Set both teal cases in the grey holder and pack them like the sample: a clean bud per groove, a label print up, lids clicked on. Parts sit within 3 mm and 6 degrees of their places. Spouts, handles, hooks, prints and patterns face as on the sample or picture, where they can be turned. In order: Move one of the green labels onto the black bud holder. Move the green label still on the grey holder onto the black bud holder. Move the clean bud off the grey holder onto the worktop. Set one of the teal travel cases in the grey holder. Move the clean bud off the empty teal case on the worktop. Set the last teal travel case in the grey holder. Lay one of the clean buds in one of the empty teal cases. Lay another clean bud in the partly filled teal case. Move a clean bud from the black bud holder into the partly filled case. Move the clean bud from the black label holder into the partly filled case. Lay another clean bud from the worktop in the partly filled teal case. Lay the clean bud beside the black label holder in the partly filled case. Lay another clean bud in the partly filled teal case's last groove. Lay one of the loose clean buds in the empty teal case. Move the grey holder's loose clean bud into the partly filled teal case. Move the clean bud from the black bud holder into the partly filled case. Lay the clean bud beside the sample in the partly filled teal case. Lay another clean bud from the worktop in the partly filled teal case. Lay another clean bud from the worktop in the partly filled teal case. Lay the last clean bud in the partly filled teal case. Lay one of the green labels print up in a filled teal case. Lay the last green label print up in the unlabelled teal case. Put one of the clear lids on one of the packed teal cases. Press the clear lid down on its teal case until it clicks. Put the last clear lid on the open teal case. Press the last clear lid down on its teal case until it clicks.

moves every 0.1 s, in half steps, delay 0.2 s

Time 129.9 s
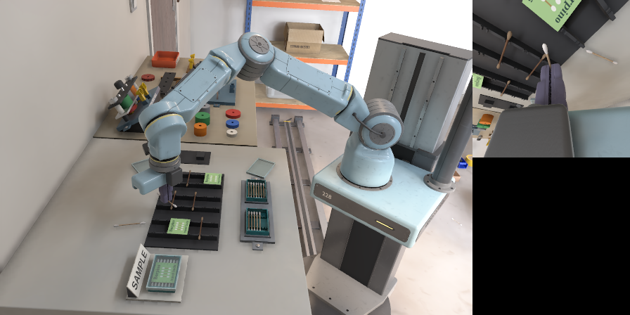C533 R476647431500600500427500431001e519576497

R593500489499538497500e512478516
R593500489499540497500e512480512
R593500489500540500500e513478506
R593500487500538500500
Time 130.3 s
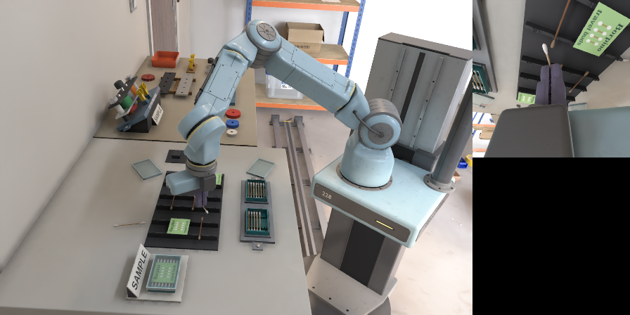C533 R496647428500600500410500456001e522570501

R595502488500538500500
R593502489500538500500
R584504487498536499500
R570512490499532497500
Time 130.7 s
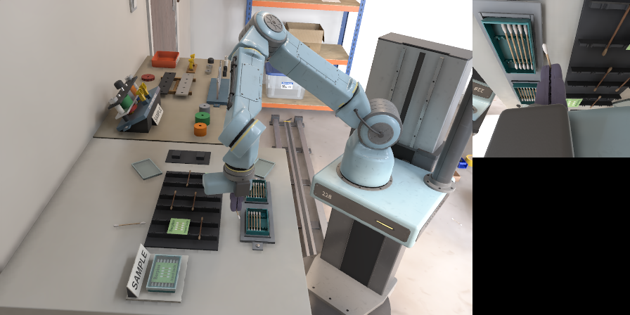C533 R517647425499600500401499483001e525565500

R549520493501524498500
R523526497500512500500
R506520501500506500500
R500510500
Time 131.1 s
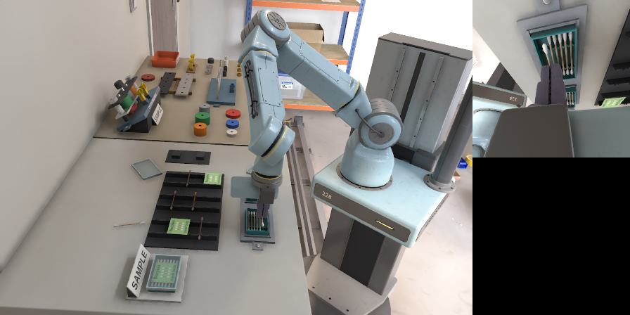C533 R528651424500600500400500500001e525565497

hold
hold
hold
hold
R500500500500500500510
